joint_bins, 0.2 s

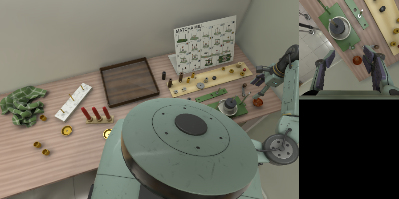R joints 94 110 -77 82 -62 105 -87, 577 -379 180, 2 16 -99, 99 -15 -1, 72. Torso joints 613. Base. Camera 10 53 941, 50 8 -86, 14 -99 -1

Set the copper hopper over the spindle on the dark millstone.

123 123 114 122 112 116 130 154 128 128 128 128
